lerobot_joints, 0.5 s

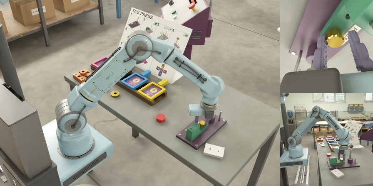R joints 27 41 -25 88 3 65 60, 475 -383 50, 0 1 -100, -69 72 1, 34. Torso joints 454. Base. Camera -394 -836 952, 56 55 -62, 70 -72 0
{"j1.pos": 26.9, "j2.pos": 41.3, "j3.pos": -25.4, "j4.pos": 88.2, "j5.pos": 2.6, "j6.pos": 65.1, "j7.pos": 59.9, "grip.pos": 47, "t1.pos": 454.2, "forward.pos": 0.0, "left.pos": 0.0, "turn_left.pos": 0.0}

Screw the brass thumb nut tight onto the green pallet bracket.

{"j1.pos": 31.2, "j2.pos": 40.0, "j3.pos": -16.9, "j4.pos": 88.0, "j5.pos": -4.0, "j6.pos": 63.6, "j7.pos": 35.3, "grip.pos": 47, "t1.pos": 454.3, "forward.pos": 0.0, "left.pos": -0.1, "turn_left.pos": 0.0}
